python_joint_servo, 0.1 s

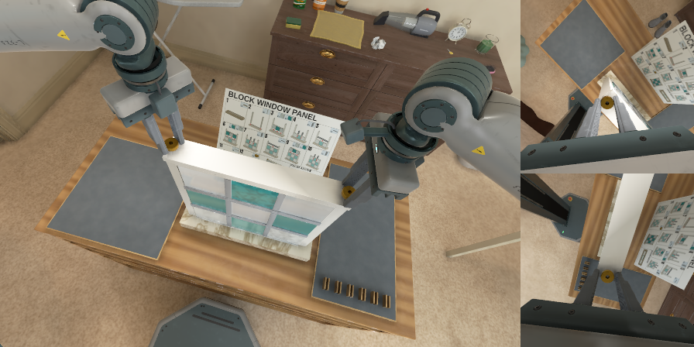R joints 121 44 -96 109 -64 97 -34, 524 -222 432, 0 1 -100, 99 16 0, 39. L joints 119 38 -93 110 -63 96 -48, 514 164 436, 0 0 -100, 86 -51 0, 29. Torso joints 795. Base. Camera 257 -59 878, 49 5 -87, 27 -96 10
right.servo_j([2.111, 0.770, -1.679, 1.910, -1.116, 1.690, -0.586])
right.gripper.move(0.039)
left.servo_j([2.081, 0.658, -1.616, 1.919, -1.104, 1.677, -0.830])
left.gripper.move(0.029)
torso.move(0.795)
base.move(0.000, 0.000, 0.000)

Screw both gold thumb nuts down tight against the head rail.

right.servo_j([2.054, 0.775, -1.598, 1.912, -1.140, 1.735, -1.131])
left.servo_j([2.013, 0.657, -1.524, 1.918, -1.130, 1.736, -1.411])
left.gripper.move(0.022)
